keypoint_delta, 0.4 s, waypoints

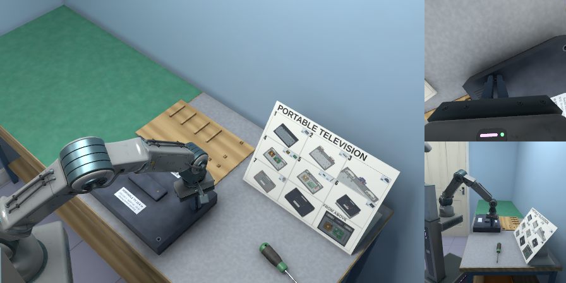R -60 1219 818, 0 100 0, -90 0 -43, 8. Base. Camera 1286, -1 75 66, 100 1 0

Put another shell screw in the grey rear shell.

R499501501492500478507500521 B500500500
